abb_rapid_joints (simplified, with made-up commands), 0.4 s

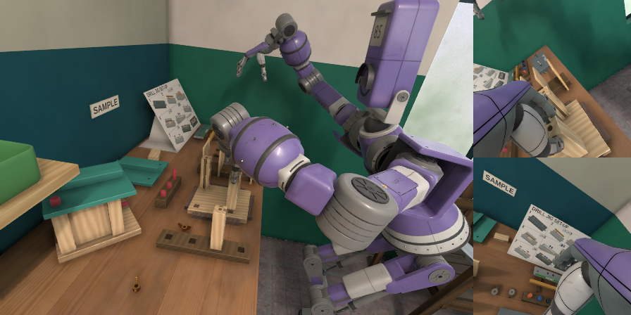R joints 152 54 -69 90 -103 109 -135, 527 -303 366, 0 0 -100, 97 -26 0, 96, tips 15 -12 123, 21 106 124, 4 106 125, -13 107 122. L joints 132 52 -85 93 123 -76 -49, 514 147 150, 0 -1 -100, 0 100 -1, 23, tips 15 -28 124, 24 -66 125, 6 -67 125, -10 -44 55. Torso joints 309. Base. Camera 472 753 516, 6 -89 -45, -99 -12 11
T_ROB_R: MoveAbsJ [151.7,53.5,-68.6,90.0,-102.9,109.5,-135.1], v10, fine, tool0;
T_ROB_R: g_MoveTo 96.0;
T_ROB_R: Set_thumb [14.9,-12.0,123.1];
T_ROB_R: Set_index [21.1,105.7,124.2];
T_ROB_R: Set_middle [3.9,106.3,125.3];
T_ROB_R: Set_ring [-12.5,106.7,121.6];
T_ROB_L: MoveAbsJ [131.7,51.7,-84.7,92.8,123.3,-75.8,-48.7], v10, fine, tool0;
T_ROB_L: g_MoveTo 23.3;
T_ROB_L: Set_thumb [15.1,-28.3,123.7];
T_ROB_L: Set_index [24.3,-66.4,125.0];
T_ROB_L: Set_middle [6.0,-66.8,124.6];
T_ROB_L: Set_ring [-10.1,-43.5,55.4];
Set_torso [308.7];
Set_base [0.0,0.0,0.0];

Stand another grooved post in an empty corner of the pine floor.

T_ROB_L: MoveAbsJ [130.4,51.9,-85.2,93.5,122.0,-74.7,-48.5], v40, fine, tool0;
T_ROB_L: g_MoveTo 8.7;
T_ROB_L: Set_thumb [19.4,-65.4,106.5];
T_ROB_L: Set_index [21.0,-44.8,117.1];
T_ROB_L: Set_middle [5.0,-48.1,116.4];
T_ROB_L: Set_ring [-10.1,-43.6,55.3];
Set_base [0.0,0.1,0.0];
